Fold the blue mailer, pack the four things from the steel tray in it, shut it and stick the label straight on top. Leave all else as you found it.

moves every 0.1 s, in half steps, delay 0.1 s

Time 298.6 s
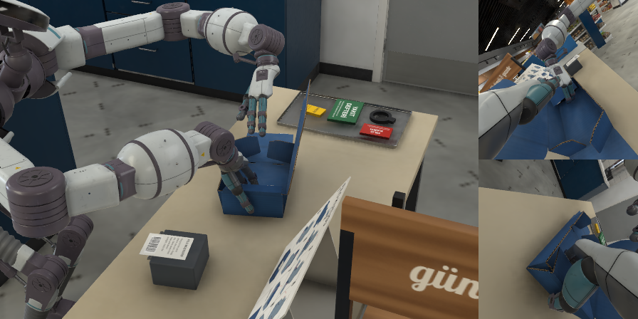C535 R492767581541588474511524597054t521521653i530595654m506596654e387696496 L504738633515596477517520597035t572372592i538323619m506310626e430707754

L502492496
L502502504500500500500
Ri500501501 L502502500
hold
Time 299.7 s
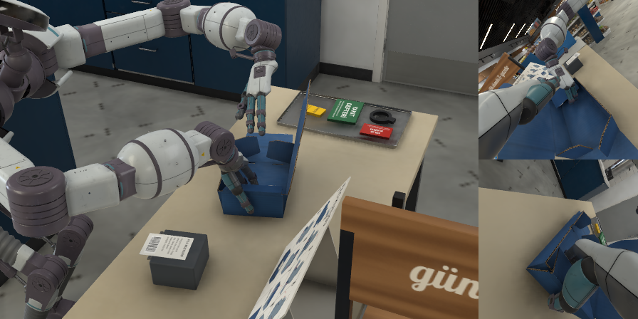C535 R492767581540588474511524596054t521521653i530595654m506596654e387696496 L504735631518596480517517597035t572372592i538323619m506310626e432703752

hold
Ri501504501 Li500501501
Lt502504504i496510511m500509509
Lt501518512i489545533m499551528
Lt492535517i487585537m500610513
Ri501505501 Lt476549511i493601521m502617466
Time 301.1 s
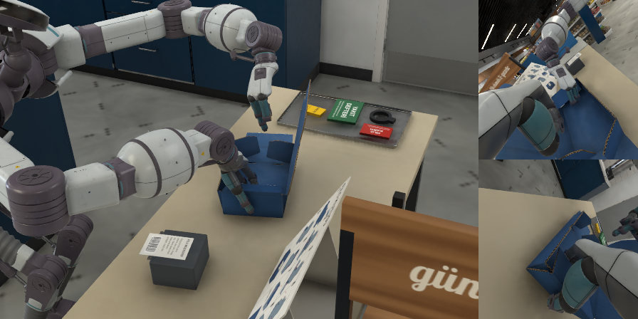C535 R492767581540587473511524596057t521519654i530597655m506596654e388696496 L505736626517596479516519597000t532446603i526439654m508445593e433703750

L521522400492494502500e532510436
Rt500503499 L519522402492494502500t499499498e530512434
L515524404490496502500t499499498e530518430
L511536406492496502500e526520432
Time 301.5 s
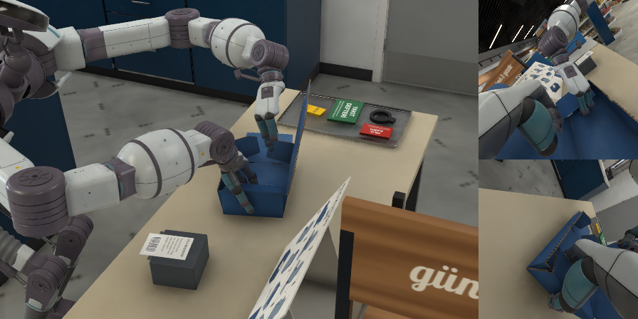C535 R492767581540588474511524596055t522521653i530597655m506596654e388696496 L509740606515595474512524596000t530446601i526440654m508445593e440706736

Rt499502500i501503501 L505546412e522524436
L502550432e516522450
L500548452e510522466
L500542472e504518482
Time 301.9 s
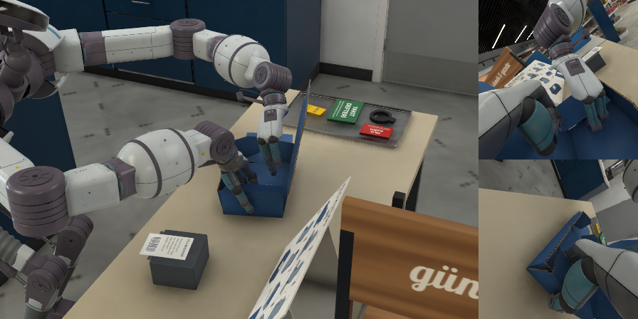C535 R492767581540588474511524596055t521521653i530596655m506596654e388696496 L509749590514595472511527596000t530445600i526440654m508445593e444710723

L500534484
Ri501503500 L500518492
hold
L500504500
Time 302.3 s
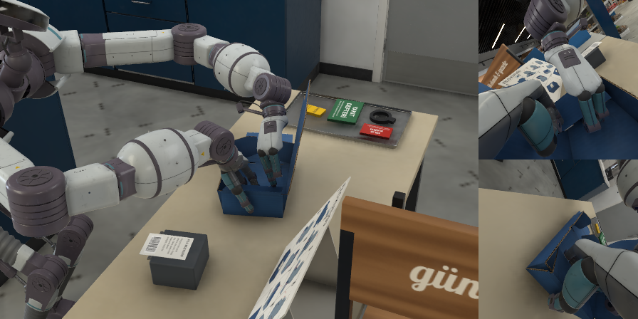C535 R492767581541588474511524596055t521521653i530597655m506596654e387696496 L509754587515595472510527596000t530445600i526440654m508445593e445713720

hold
Ri501502501
Rt499497500i501505501m500504500
R502504502500498500500t499492500i501510500m500507500
R502504506502498500500t500487500i501515500m500510500
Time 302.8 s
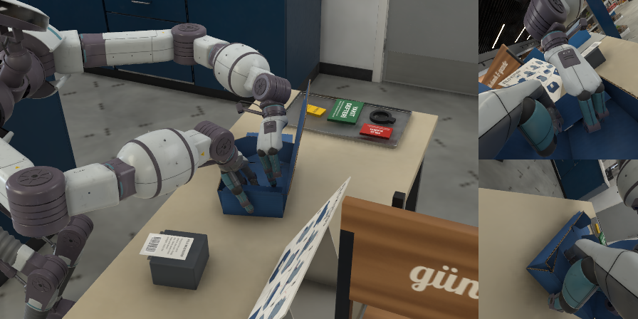C535 R492767581541588474511524596055t521521653i530597655m506596654e387696496 L509754587515595472510527596000t530445600i526440654m508445593e445714720

R502504508504498500500t500484499i501521499m500511500
R502506508t501487500i501523498m500511500
R502506506504500500500t501490500i501524497m500511500
R502508508504500500500i501521497m500508500
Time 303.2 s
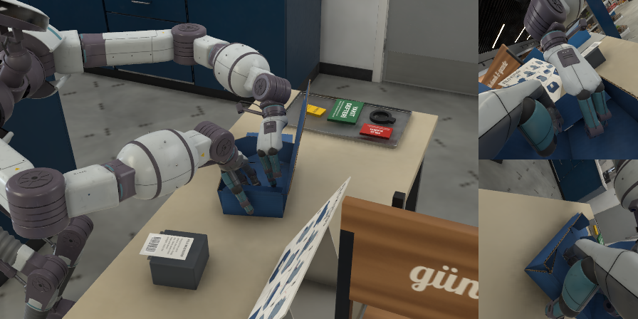C535 R492767582541588476510521597085t521504653i530611654m506609654e387697496 L509754587515595472510527596000t530445600i526440654m508445593e445714720

R502508506504498500500t500497500
R502506508502498500500i502507499
R502504508502498500500i502501500
R502502508502500500500i502498501
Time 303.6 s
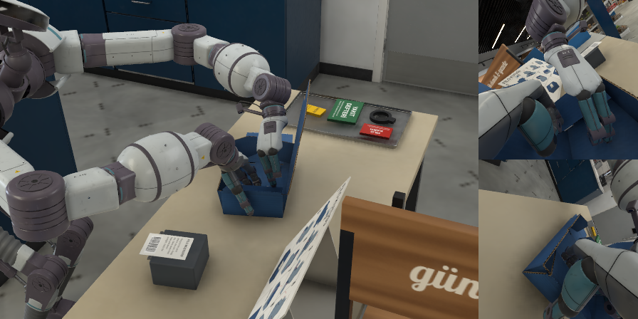C535 R492767584542589480510518598105t521498653i530630652m505617654e387699496 L509755587515595472510527596000t530445600i526440654m508445593e445714720

R502502508504500500500i501495501
R502502508504498498500i500493501
R502502508504498498500t500502500i499492501e500498500
R502502508504498498500t500502501i499493501 Li500499500
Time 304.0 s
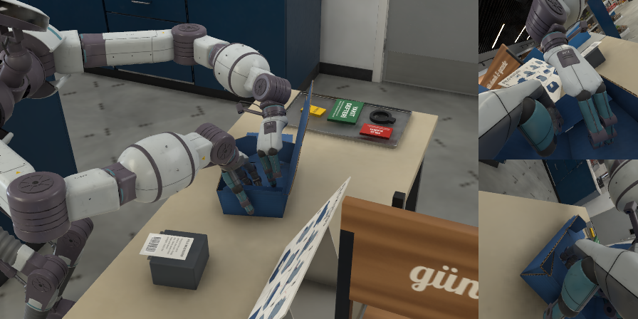C535 R492767585542589482509516598103t521497653i531625653m505617654e387699496 L509755587515595472510527596000t530445600i526441653m508445593e445714720

R504500508504500500500i499495501
R504500506504500500500t501502501 L500504498498500500500i500501500
R502500504506498500500 L500506496496500500500i500500501
R500498502510496498500t501503500 L500510496494502500500
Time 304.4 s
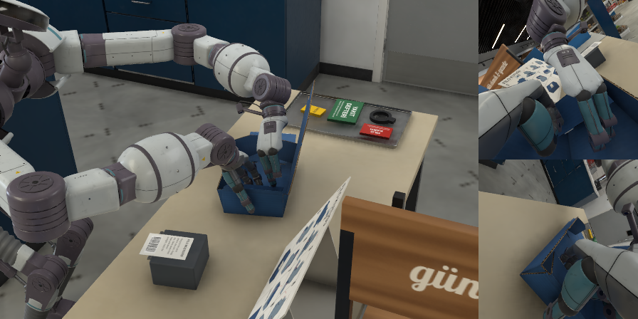C535 R493767587542589484509513599099t521498653i530618654m505617654e387699496 L509754587515595471510527596000t530445600i526442653m508445593e445714720

R496492498520490498500 L500514496494502500500i500498501
R494488494528486500500 L500516496494502500500i500497500
R494484490530484500500t500501500 L500520496494502502500
R494484490530484500500t499499500 L500524496494502502500i500499500
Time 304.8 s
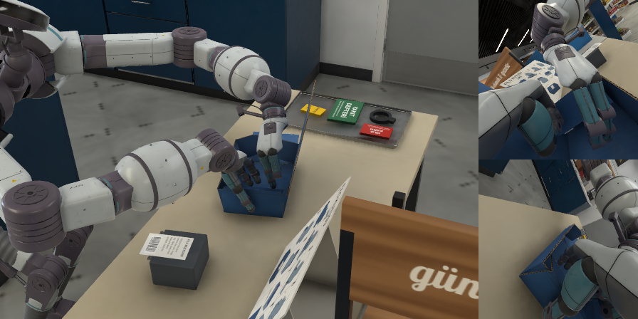C535 R492765587543590498503501600097t522500653i530617655m506617654e384705493 L509755586515593467511532594000t530445600i526441653m508445593e444717721

R494484490530484500500 L500524496494500502500i499497502
R496488492526486500500e482540490 L500526496496500500500i499498501
Rt500499500 Li499498501
L500524496i500500499
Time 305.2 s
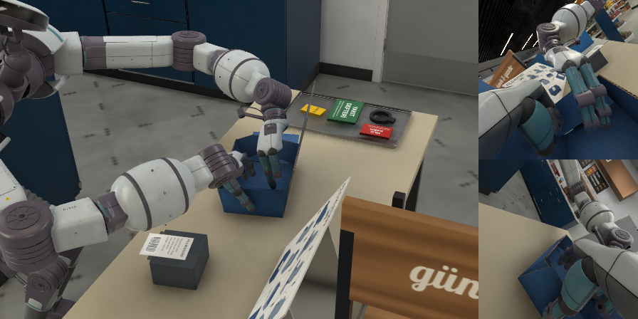C535 R490761587543588520492482598098t521499653i530617655m506617654e379715490 L509756586514592463511536593000t530445600i526444652m508445593e444720722

Li499500500
Li500501500
Li499498501
Li500498501
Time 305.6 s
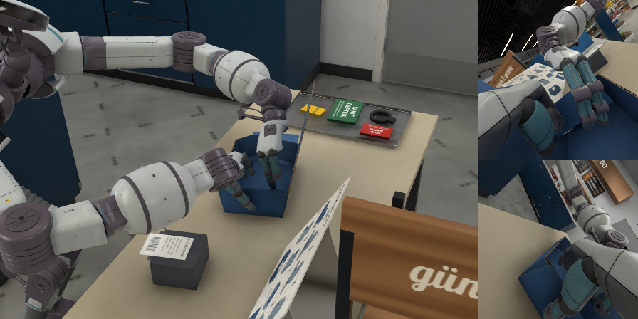C535 R490761587542588522491480598098t521499653i530617655m506617654e379715489 L509756586514592462512536593000t530445600i527448650m508445593e444721722

R502500498
R500498498
hold
R500500498 Li499498501
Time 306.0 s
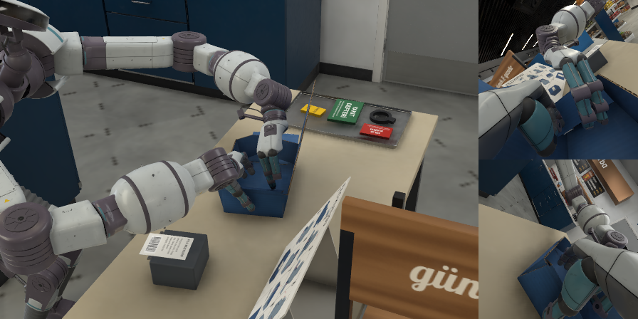C535 R490761587543588522491480598098t521499653i530617655m506617654e379715489 L509756586514592463512536593000t530445600i527448650m508445593e444721722

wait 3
R502500496502500500500t500503500i500496500m500496500 L500516496
R500498494t500507500i500493500m500493500 L500512496
R500498492t500510500i500490500m500490500 L500510496
R502496494t500511500i500489500m500489500 L500508496
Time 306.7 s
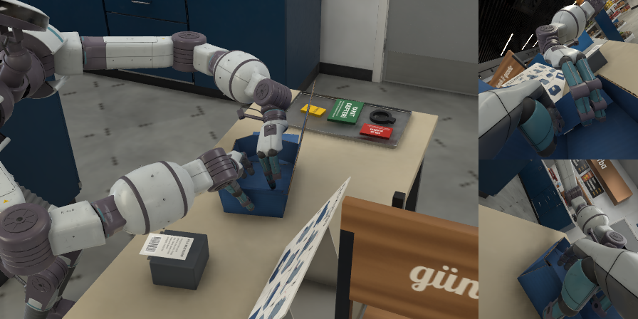C535 R490760586543588522491480597092t522502653i530613655m506614654e378715489 L509756586514592463512536593000t530446600i527448651m508445593e444721722

R502496494t500499500i500489500m500489500
R502494496502500500500i500489500m500489500 L500502500i499498501
R500496494t499501500i500501500m500501500
R502498492t499509500i499500500m500502500
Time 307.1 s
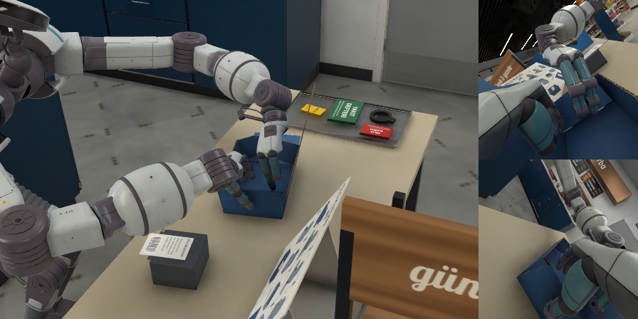C535 R490759585543588523491479597075t522504653i530600655m506600654e377715488 L509757585514592463512536593000t530446600i527446651m508445593e444721721

Rt500513500i500499500m500502500 Li499498500
R502500494t500513500i500495500m500498500
R500500496t500512500i500494500m500496500 Li499496501
R500500494t499511499i500493499m500494499
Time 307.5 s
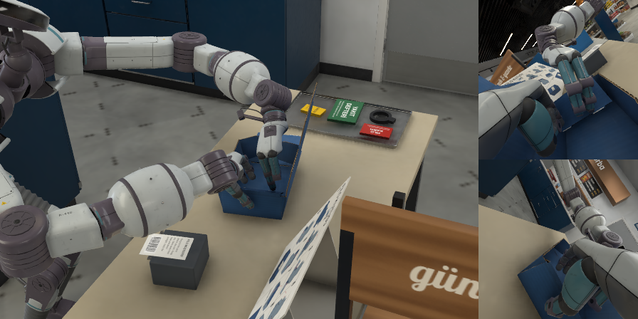C535 R490759583542588523491479597067t523513654i530598655m506601654e377716488 L509757585514592463512536593000t530445600i527445651m508445593e444721722

R500502496t499510499i500493499m500494499
R502502494t499510499i500494500m500494500
Rt499509499i500495500m500495500 L500502498
R502500496i500494500m500495500 Li499498500
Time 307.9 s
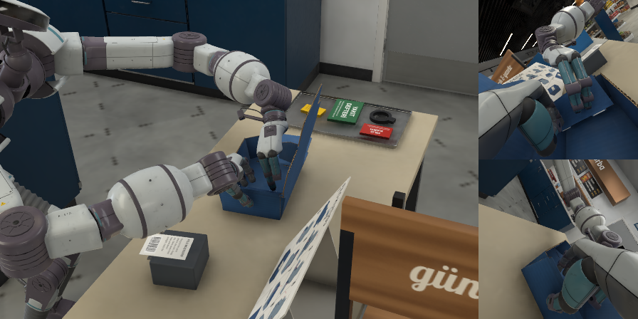C535 R490760582543588523491479597052t523521653i530591654m506594654e377716488 L509757586514592463512536593000t530445600i526444652m508445593e444721722

Rt499506499 Li500499500
Rt498504499i500496499 L500494502i500502499
Rt498502500i500497500 L502462516500500502500i500504499e500474512
Rt499501500m500501500 L504426536502496504500i500502500e498452526
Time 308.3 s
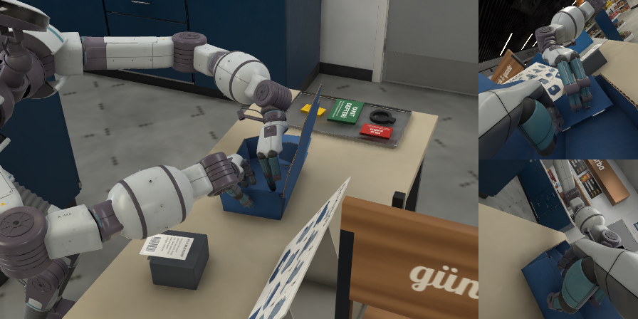C535 R490759582542587523491478597048t523522653i529591655m506590654e376716488 L509757586514592463512536593000t530445600i526443652m508445593e444721722

R498500500i500498500 L506414562508490510500i499497502e492438542
Rt499501500 L502430582512484518500i499495502e486440552
Rt499501500 L503446594514482522500e482442556
Ri501499500m500501501 L503452598516480524500e482444550
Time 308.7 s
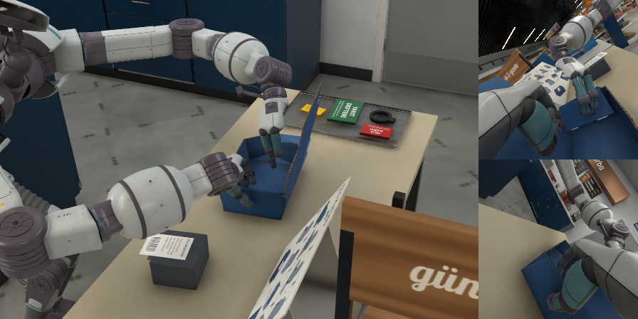C535 R490759582543587523491478597049t522521653i529591655m506590654e376716488 L509743597510594468504532595000t530445600i526440654m508445593e442710729

Rt500501500 L503456598514478526500e478450552
L501460592512476528500i500499500e476460550
L498476576502474526500e476480550
Rt499500500 L496490558494474524500e474496550
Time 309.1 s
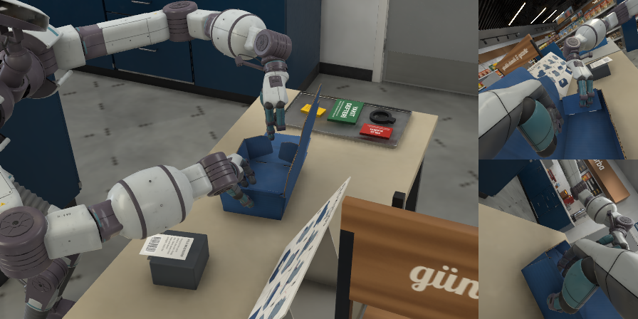C535 R490759582543587523492478597050t522521653i530591655m506591655e376716488 L509734617497597477484522596000t529446600i526440654m508445593e438700740

L494504542486472522500
L490506530482472520500
L490510526480472518500
L490510526480472518500
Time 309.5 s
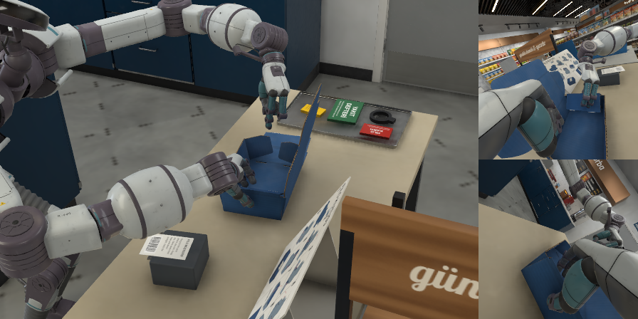C535 R490759582543587523491478597051t522520653i530591655m506591655e376716488 L507733626488594468462525589000t529446600i526440654m508445593e432701751

L490512526480472518500
L488512526480472518500
L490510526480472518500e462508550
L490512526480472518500e462504548
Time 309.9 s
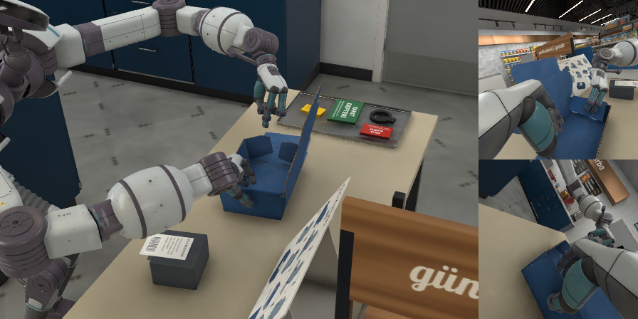C535 R490759582543587523492478597051t522520653i530591655m506591655e376716488 L505734630484587453442531576000t529446600i526440654m508445593e425705761

L490512526480470518500
L488510526480470520500
L486510526480472518500
L486510524480472518500
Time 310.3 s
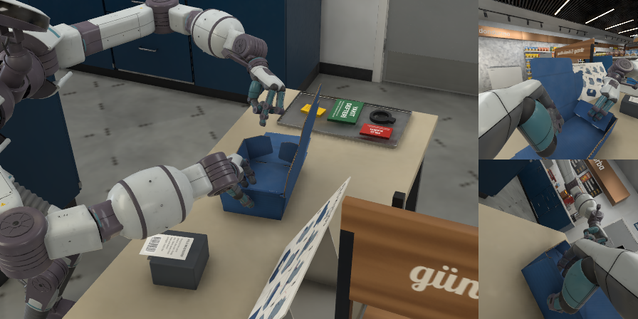C535 R490759582543587523491478597051t522520653i530591655m506591655e376716488 L503736635484577438424531558000t529446600i526440654m508445593e418706770

L488512526480472518500
L490512526480472518500
L488514524480472518500e470468526
L488512522482472518500e472452524
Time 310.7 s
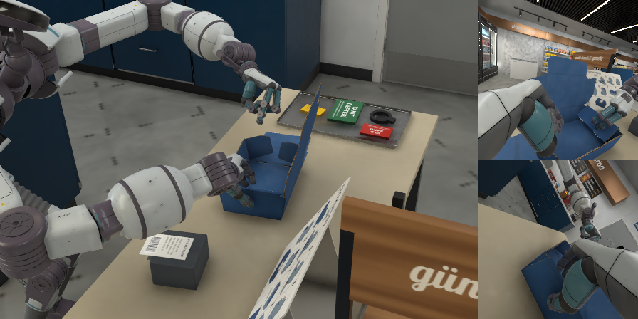C535 R490759582543587523491478597051t522520653i530591655m506591655e376716488 L501738640488565425411527537000t529446600i526440654m508445593e410705778

Re500498500 L490506520484476514500e478448516
L492508516488482510500e484462512
L492504510490488508500
L492510510492488510500e486522512
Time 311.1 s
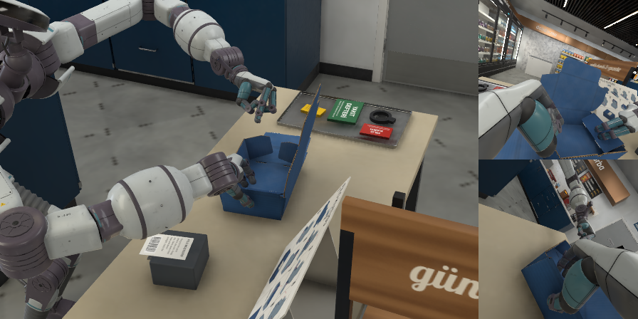C535 R490759582543587523491478597051t522520653i530591655m506591655e376716488 L499739643495555417404521519000t529446600i526440654m508445593e406696781

L494506510492486510500e480548520
L494506514490482510500e478562518
Rt500501500 L492508514488482512500
L496500514488484508500
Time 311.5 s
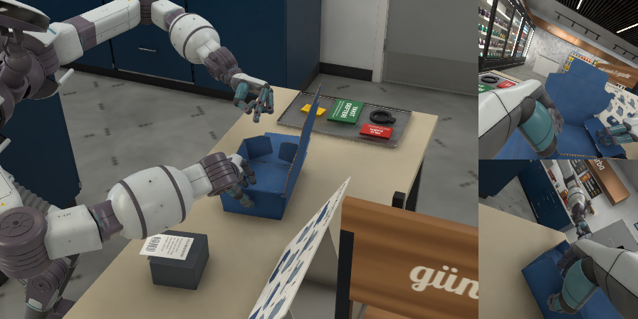C535 R490760582542588523492478597051t521520653i530591655m506591655e376716488 L497741645499550413402515509000t529446600i526440654m508445593e402704785

hold
hold
hold
hold
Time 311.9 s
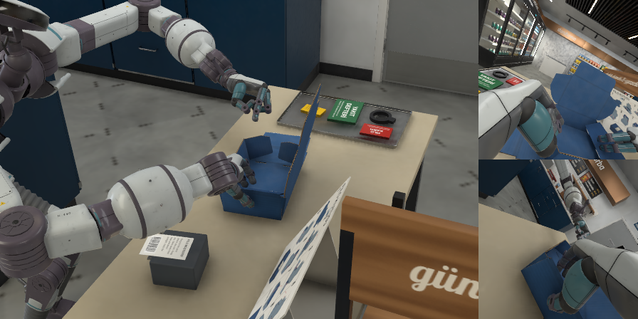C535 R490759582543588523491478597051t521520653i530591655m506591655e376716488 L497740647504546411401512502000t529446600i526440654m508445593e399710787

L500500502
Lt499499506i498488503m500500503
Lt496509532i497457505m499490520
Lt496538550i497426494m497453545
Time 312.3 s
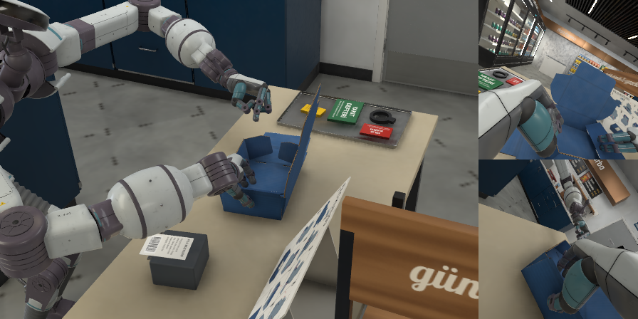C535 R490759582543588523491478597051t521520653i530591655m506591655e376716488 L497740647504546411401512502000t529446603i525435655m508445595e399710787

Lt495575538i504415476m497411538
Lt494585503i507440473m499413517
Lt499563482i506471481m501445496
Lt498531481i503490492m501475492
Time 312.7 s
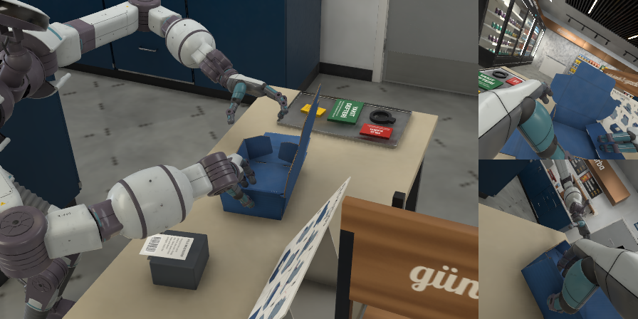C535 R490759582543588523491478597051t521520653i530591655m506591655e376716488 L497740647504546411401512502119t522524646i528346635m505356638e399710787

Lt499512489m500488495
Lt499503496
hold
Lt500499500i500502501m500502501
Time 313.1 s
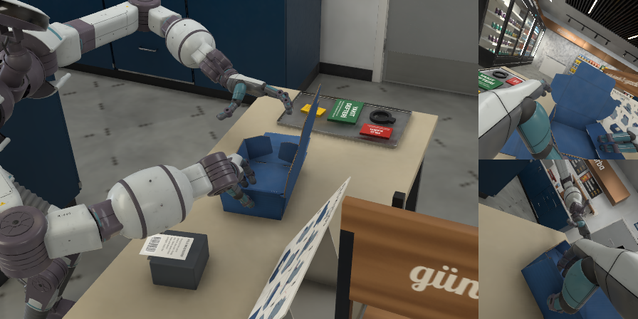C535 R490759582543588523491478597051t521520653i530591655m506591655e376716488 L497740647504546411401512502119t521544631i530341631m506340632e399710787

L504504490500502502500t500495503i500505505m500506505
L508508480500504502500t500492508i500508508m500509508
L510510474500504500500t500490510i500510510m500510510
L508514474500506500500t500489509i500511509m500511509
L508512474500506500500t500489507i500512509m500511509
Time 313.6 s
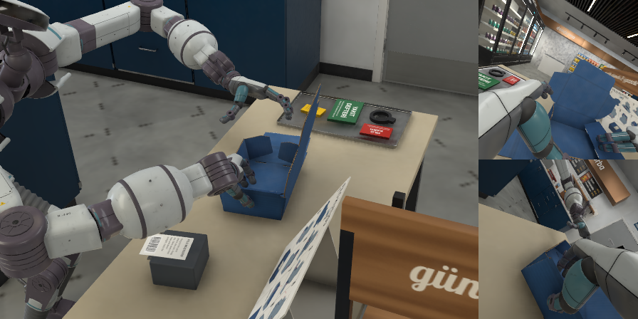C535 R490759582543588523491478597051t521520653i530591655m506591655e376716488 L498742644502546411401511504119t521537638i530348639m506348640e402710784

L510510474500506500500i500507505m500506504
L510512472500506500500t500495503i500506504m500505504
L510510474t500497502m500503502
L508512476500504500500t500498501
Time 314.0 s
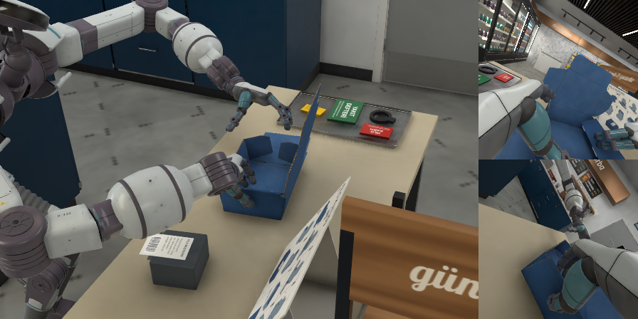C535 R490759582543588523491479597051t521520653i530591655m506591655e376716488 L499744639498545411401511508119t521525645i530359647m506358648e407709780

L506512476500504500500t500500499i500505502m500504501
L504510478t500506496i501500500m500501500
L502510480t500500501i500499500
L500510482500500500500t500493503i500503501m500501501
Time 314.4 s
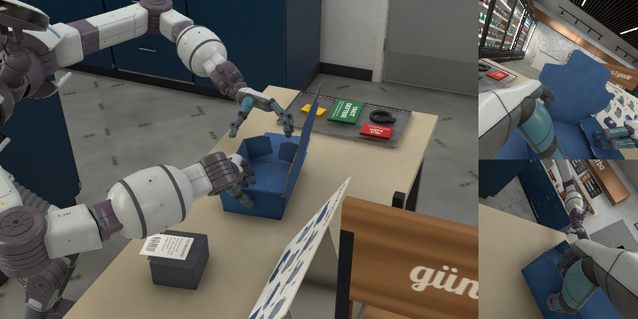C535 R490759582543588523491479597051t521520653i530591655m506591655e376716488 L501746634495545411401511511119t522525645i530363649m506362649e411709777

L500510484t500483505i499510503m500505501
L498512484t500502498i500499499m500499500
L498512486t500505498i500495498
L498514490t500507498
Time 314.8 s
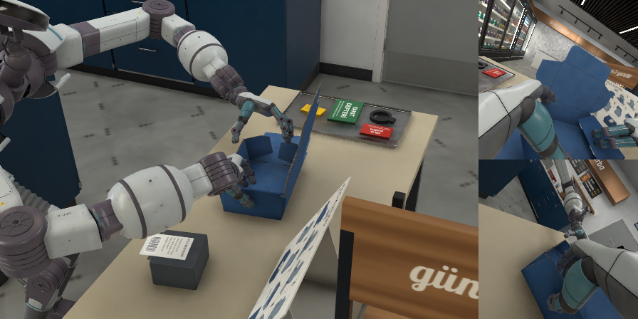C535 R490759582543588523491479597051t521520653i530591655m506591655e376716488 L501748630495546411401511511119t521516648i529368651m506364650e413713775

L500512494
L500514498
L500514498
hold
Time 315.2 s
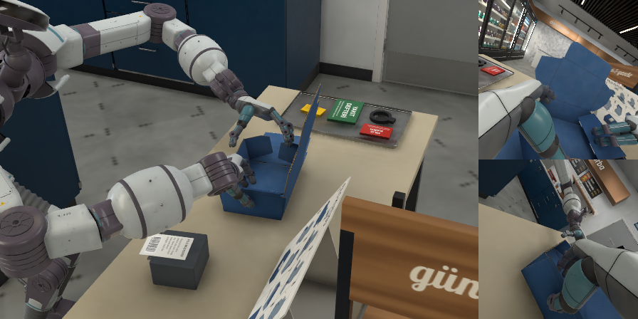C535 R490759582543588523491478597051t521520653i530591655m506591655e376716488 L500751629495545411401511511119t521523646i530362648m506361649e413717774

hold
L500500500
hold
hold
L502508506498510492500t500498502i500502502m500503502
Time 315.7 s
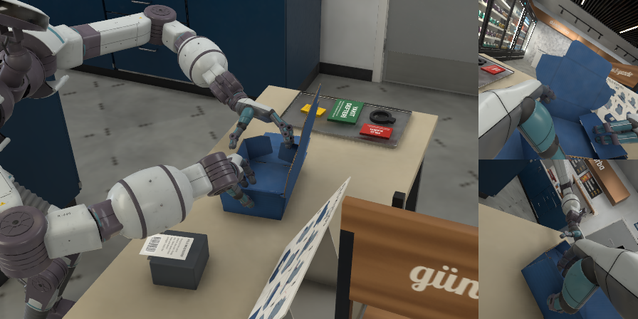C535 R490759582543588523491478597051t521520653i530591655m506591655e376716488 L500752629495545411401511511119t522523646i530362648m506361649e413718774

L504516512494520484500t500495504i500505504m500507504
L508518518494522482500t500491505i500509505m500510505
L508518516494518486500t500489504i500511504m499511503e516452488
L506514508496510492500t500497501i500511503m499512502e510478492
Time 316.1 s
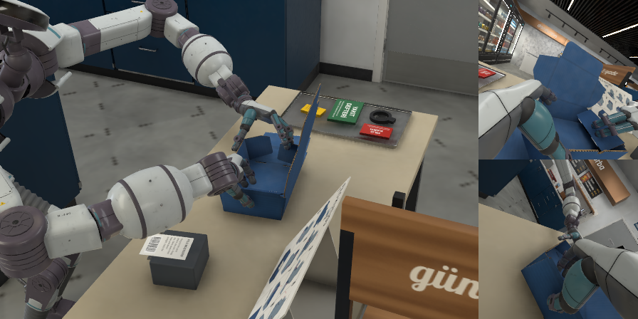C535 R490759582543588523491478597051t521520653i530591655m506591655e376716488 L501754631490543410405522522119t522517651i530368653m507367653e415710773

Li500510501m499512501e508492492
L500506498500502502500t499504498m498506500e502494498
L498508498i500505500m498506500
Li500503500m498506500
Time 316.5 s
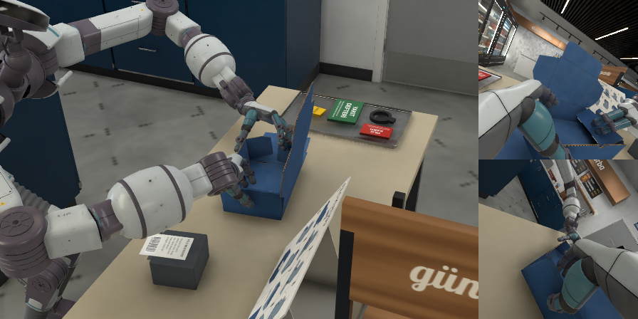C535 R490759582543588523491479597051t522520653i530591655m506591655e376716488 L501755632488542410406525525117t521516650i530380654m507377654e416707772

L498508500t500492503i500505501m499503501
L498508500t500476505i500514502m499507501
L496508500t501461505i500524501m499512500
L498508500t501462503i500523500m498514500
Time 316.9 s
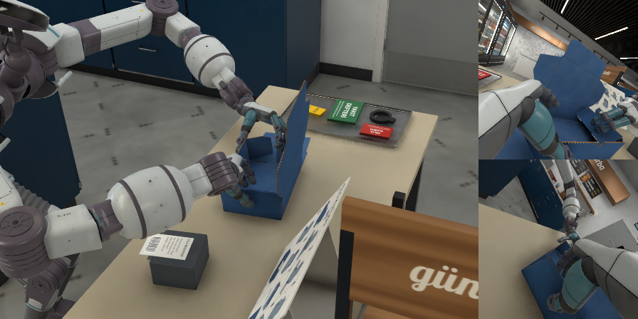C535 R490759582543587523491479597051t522520653i530591655m506591655e376716488 L501756632488542410407525525097t521503654i530391656m508381654e416708772

L498508498t501470501i500519497m498516499
Lt500512497i500484498m499499500
Lt500528496i500475499m500491500
L500500500t500532496i500475500m500487501
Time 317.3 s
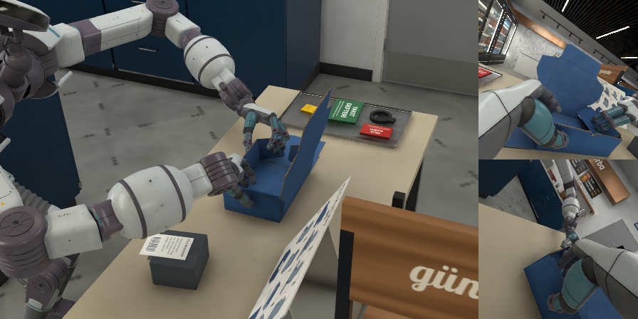C535 R490759582543588523492479597051t522520653i530591655m506591655e376716488 L500757632487542410406524525065t522482655i530400655m506393654e416708772

Lt500514499
Lt500502500m500497500
R500500500 Lt500497501
hold
